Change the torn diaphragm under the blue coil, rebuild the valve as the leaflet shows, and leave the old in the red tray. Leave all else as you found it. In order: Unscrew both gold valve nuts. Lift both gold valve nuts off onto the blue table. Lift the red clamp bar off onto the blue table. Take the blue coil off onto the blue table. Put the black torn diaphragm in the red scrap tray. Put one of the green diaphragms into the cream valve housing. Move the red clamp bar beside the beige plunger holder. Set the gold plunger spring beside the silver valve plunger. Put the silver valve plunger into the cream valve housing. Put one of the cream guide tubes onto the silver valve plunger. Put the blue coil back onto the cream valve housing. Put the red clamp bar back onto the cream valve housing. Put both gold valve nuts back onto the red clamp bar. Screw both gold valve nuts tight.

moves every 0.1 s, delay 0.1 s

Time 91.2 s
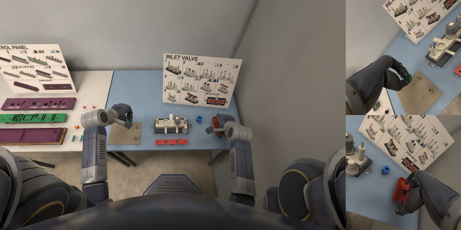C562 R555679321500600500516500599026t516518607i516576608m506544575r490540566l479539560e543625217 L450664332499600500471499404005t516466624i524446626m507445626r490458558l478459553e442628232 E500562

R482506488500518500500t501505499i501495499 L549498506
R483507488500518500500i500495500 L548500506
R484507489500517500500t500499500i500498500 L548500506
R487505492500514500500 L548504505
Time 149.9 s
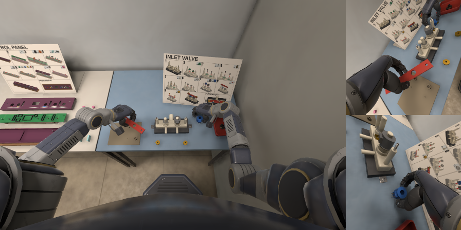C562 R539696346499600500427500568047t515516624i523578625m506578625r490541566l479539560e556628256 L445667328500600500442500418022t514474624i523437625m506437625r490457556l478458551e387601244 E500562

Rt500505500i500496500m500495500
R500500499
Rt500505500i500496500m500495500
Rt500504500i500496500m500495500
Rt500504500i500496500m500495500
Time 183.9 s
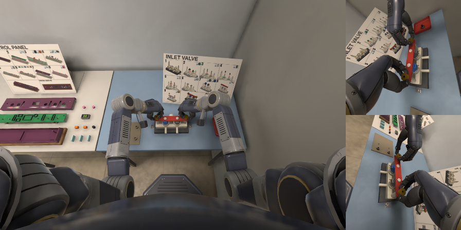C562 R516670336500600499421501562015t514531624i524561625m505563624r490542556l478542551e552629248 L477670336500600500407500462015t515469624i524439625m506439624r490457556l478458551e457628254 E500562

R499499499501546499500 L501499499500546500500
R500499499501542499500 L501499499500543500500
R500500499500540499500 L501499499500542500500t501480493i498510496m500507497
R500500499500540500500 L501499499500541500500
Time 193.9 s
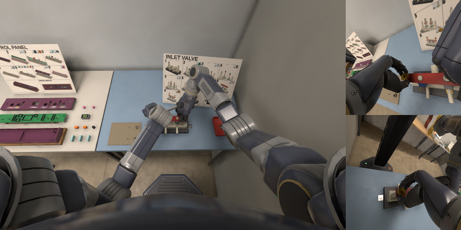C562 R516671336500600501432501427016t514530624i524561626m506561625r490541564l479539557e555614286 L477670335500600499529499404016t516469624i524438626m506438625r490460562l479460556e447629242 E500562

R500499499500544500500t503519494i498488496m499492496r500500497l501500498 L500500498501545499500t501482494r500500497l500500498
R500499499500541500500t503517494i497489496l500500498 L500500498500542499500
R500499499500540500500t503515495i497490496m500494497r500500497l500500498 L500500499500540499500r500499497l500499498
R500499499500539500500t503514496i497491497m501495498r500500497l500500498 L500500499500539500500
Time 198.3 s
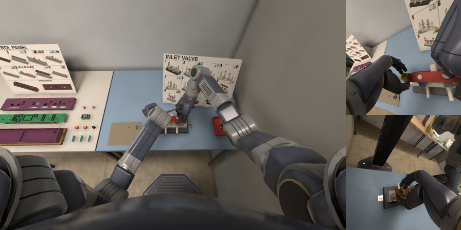C562 R516671335500600500463500407030t515524624i524569626m507569625r490540566l479539559e552608294 L477671336501600501561500421029t515475624i524431626m506431626r490459566l479460559e453629246 E500562

R500499499500459500500i500494500m500495500 L501499498499458501500i500506500m500506500
R500499499500481500500t500503501i500494500m500495500 L500499498499479501500t500496500i500506499m500506499
R500499498500495500500t500503501i500499500m500495500 L500500497499494500500i500506499m500501499
Rt500504500m500498500 Lt500496500i500501500
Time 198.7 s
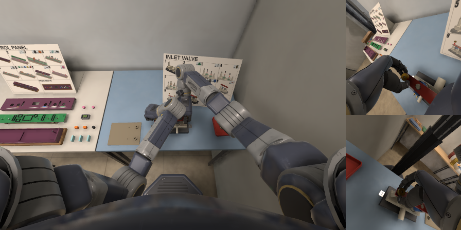C562 R516671335500600500500500400020t515528625i524562626m507563626r490540566l479539559e546604298 L477671335500600500587500450019t515471624i525437626m506437626r490459566l479460559e462626252 E500562

R500499499t500502499i499497499 Lt500494499i499504499m500504499
R500500499501513500500t501510497i499492498m499496498r500500499l500500499 L500500499499512500500t501487496i498509497m500508497r500500497l500500498
R500500499501535500500t502517495i498488497m499491496r500500497l501500497 L500500499500534500500t502481493i497513496m500512496
R500499499500550500500t502518494m499491496 L500500498500550499500t502481493m500510496r500500497l501500497
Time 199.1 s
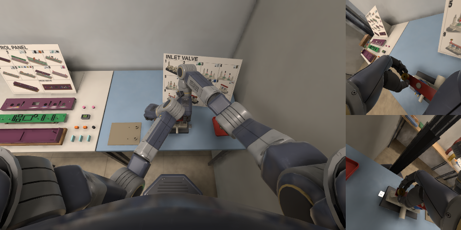C562 R516671335500600501476501403016t514530624i525561626m506561625r490540565l478539558e550607295 L477671335500600500572500431016t515470624i524438625m506439625r490459564l479460558e457628249 E500562

R500499498500554500500t502514496i498491497m500494498r500500497l501501497 L500500498500555499500t502480493i498513496m500510496r500500497
R500499499500551500500t503515496i498491497r500500497l501501497 L501500499501552500500t501481494l501499498
R500499499500546501500t503518494i498490496m500493497r500500497 L501500498501546500500r500500497l500500498
R500499499500542501500t503519494r500500497l500500498 L501500498500542499500l500500498
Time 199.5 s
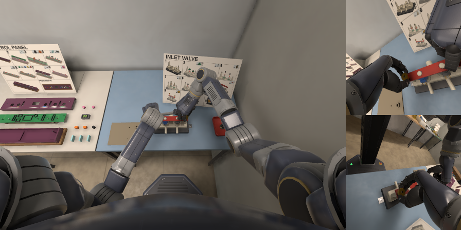C562 R516671336500600500411500454015t514530624i525561625m506561625r490540561l479540554e556618280 L477671335499600500496500400015t516469624i525439626m507439625r490459560l479460555e443629239 E500562

R500499499500540500500t503520493i497489496r500500497l500500498 L501500498500540499500r500499497l500500498
R500499499500539500500t504521493m500492496l500500498 L501500498500539499500
R500499498500539500500i497488496r500501497l500501498 L500500498500539500500r500499497l500499498
R500499498500541500500 L500500498500541500500
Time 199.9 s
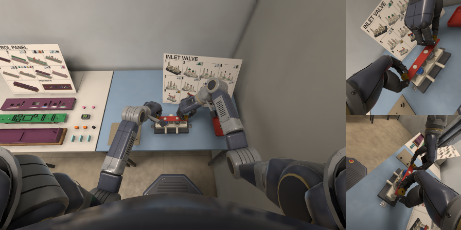C562 R516671336500600500400500504015t514530624i524561625m506561625r490540558l479540552e555626263 L477671335500600500447500415015t516469624i525439626m507439625r490459558l479460553e445629240 E500562

R499499498500542500500 L501500499500544499500
R499499498500544499500 L501500498500546499500r500499499l500499499
R499500498500547499500r499501499l500501499 L501500498500548500500e525493546
R500500498500547500500 L501500498500548500500
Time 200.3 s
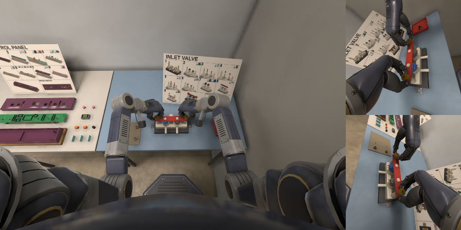C562 R516671336500600499425501566015t514530624i524561626m506561625r490541557l479541551e552629246 L477671336500600500405500468015t516470624i525440625m507439625r490458556l478458551e455628255 E500562

R500499498500544500500 L501499498500545500500t501480493i497511496m499509497r499499499
R499500498500542499500r500502499 L500499498500542500500
R499500498500540499500 L500500498500541500500
R499500498500540499500 L500500499500541501500
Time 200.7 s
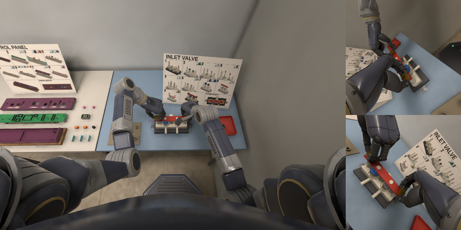C562 R516671336499600499480501598015t514531624i524561626m506561625r490543556l478542551e552629238 L478671335501600500405501532015t516470624i524440625m506440625r489457556l478458551e458622272 E500562

R499500498500541499500 L501500499500541501500
R499500498500544499500 L501500499500544500500
R499500499500547499500 L500500499501548500500
R499499499499551499500 L500500499501551500500
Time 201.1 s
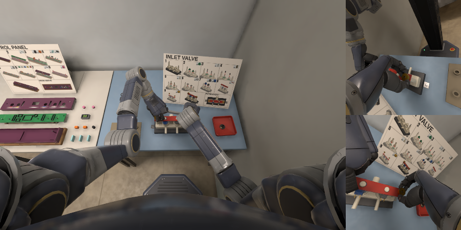C562 R516671336499600500545501589015t514531624i524561626m506561625r490543556l478542550e551629247 L477671335501600500446501584015t517470624i524440625m505441625r489457556l478458551e458614286 E500562

R499499499499553499500t503518494i498489496m500492497 L501500499501552501500t499481494i498510497m500506498
R499499499499538499500t501508498i499495499m500496499 L501499499500537501500t499491498i499504499m500503499
R499499498499514499500t500499500i500501500m500501500 Lt500501500i500499500m500499500
R500499498499486499500t501498500i500502500m500502500 L501500498501486500500t500502500i500499500m500499500
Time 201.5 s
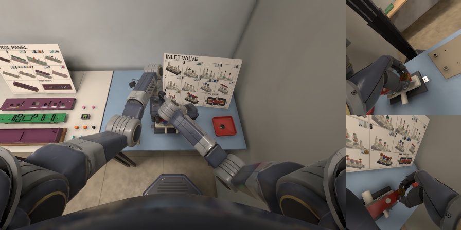C562 R516671335499600500584501554017t513530624i524562626m506562625r490543556l478542550e545626261 L477671335501600499495501600016t517471624i525438626m505440625r489457556l478458551e460609292 E500562

R500500498499461499500t501497500i500503500m500503500 L501500498501462500500t500503500i500498500m500497500e498510488
R500500498500450500500t500497500i500504500m500503500 L500500498500450500500t500504500i500497500m500496500
R499499498500449500500t500494500i500507500m500506500r500499502l500499501 L499500499500449500500t500505500i499493500m500492500r500501502l500501501
R500499499501451499500t501496500r500498506l500498505 L499500499500452501500t499505500r500502506l501502505
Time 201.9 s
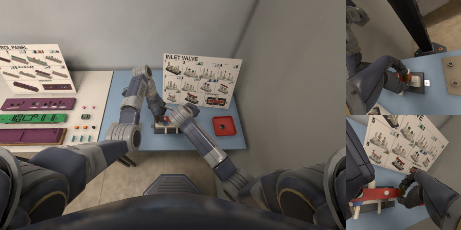C562 R516671335499600499534502594025t514526624i524566626m506566625r490543556l478542551e551629245 L478671335501600500435501576026t517476624i525434626m505435625r489457556l478458551e458616284 E500562

R500500499501455500500t501498500r500498504l500498504 L499500499500456500500t498501500m501495500r500501505l500501504
R500501499500459500500i499501500r500497504l501499506 L500500499500459500500r500501503l501502504
R501500500501460500500r500498504 L500499499500460500500r501502503l501502503
R501500500501459500500l501500504 L500499499500460500500r501502504l501501503
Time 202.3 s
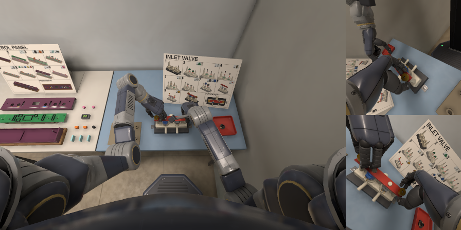C562 R516671336500600500463500593031t514524624i524570626m506570625r490539563l479539557e552629239 L478671336501600500401501513031t515477624i524430626m506430625r490460562l479462557e458623270 E500562

R500500499500458500500l500500502 L500500499500459500500l500500503
R500500499500454500500r500500502 L500500499500455500500r500500502
R500500499500450501500l500500501 L500500499500451500500l500500501
R500499499500452501500r500501501e510495542 L500500498500453500500r500499501
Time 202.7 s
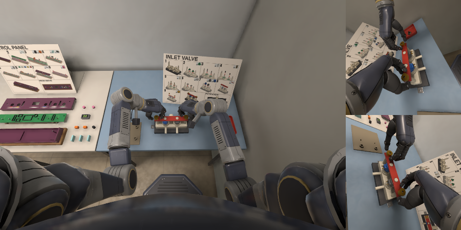C562 R516671336500600500416500555031t514524624i523570626m506570625r490539565l478539559e552629249 L477671336500600500411500454031t515477624i524430626m506430625r490461565l478461559e453628251 E500562

R500499499500456500500r500501501 L500500498500456500500
R501500499500458500500 L500500499500458500500
R500500499499459500500 L501500499500460500500
R500499499499460499500 L501500499500461500500
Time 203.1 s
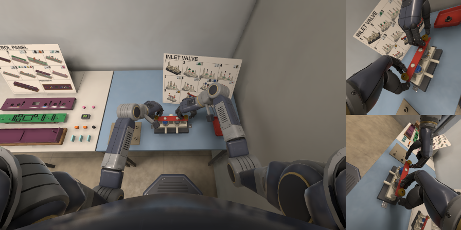C562 R516671336500600500400500493031t514524624i523570626m506570625r490540566l479539560e557625267 L477671336500600499456499410031t515477624i524430626m506430625r491460566l478461559e444629239 E500562

R500499499500460500500 L501500499500461500500
R500499499500460500500 L501499499500459500500
R501499499500458500500 L501499499501457500500
R500500499500453500500 L500499500500452501500
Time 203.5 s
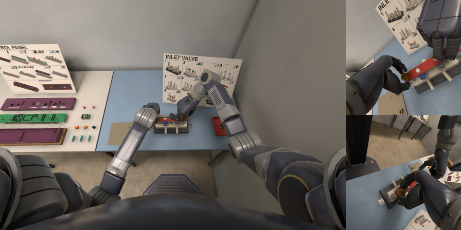C562 R516671336500600500423500436031t514524624i523570626m506570625r490540566l479539560e557616284 L478671335500600500516500401031t515477624i524430626m506430625r491460566l478461559e444629240 E500562

R500500499500448500500t501503500i500495499m500496500 L500500500499447501500t500495500i500506500m500504500e535499525
R500499499500446500500t501504500i500494499m500495500 L500500499500445500500i500507500m500505500
R500498499500450500500i500494500m500495500 L500500498500449500500t500495500i500507500m500505500
R500498499500469500500t500503500i500496500m500495500 L499499498499468501500t500495500i500507499m500505500
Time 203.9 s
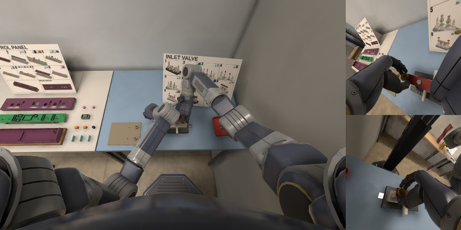C562 R516671335500600500496500400022t515528624i523564625m506565625r490540566l479539560e548605297 L478671336500600501584500446021t515472624i524437626m506435625r491460566l478461559e459627250 E500562

Rt500503500i500496500m500495500 L500499498499488501500t500496500i500507499m500505500
Rt500503500i501500500m500495500 Lt500501500i500502500m500505500
Rt500499500i500499500m500499500 Lt500495499i499504499m500502499
R500500499500504500500t500507498i499496499m500497498r500500499l500500499 L500500498499504500500t501487496i498508497m500505497r499500498l501499498
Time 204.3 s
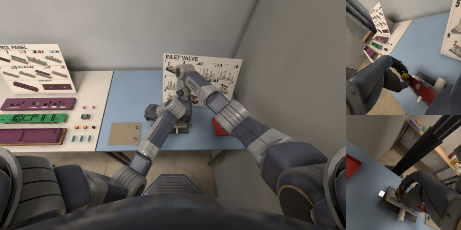C562 R516671335500600500500500400020t515528624i524563625m506562626r490540566l479539560e547604298 L477671336499600500587501450019t515472625i525438626m507437626r491460566l478461559e462626253 E500562

R500500499501523500500t501515495i499492497m500493496r500500497l500500497 L500500498499523499500t502478493i497512496m499508496r500500497
R500500499501543500500t501515496i499493498l501500497 L500500498499544499500t502478492i497513495m499509495l501499497
R500499498500553501500i499492498r500500497 L500499498500553500500t502482494i498511496m499508497r500500497
R500499498500554501500r500500497l501501498 L500499498501554500500t501481493i498513495m500508496r500500497l500500498
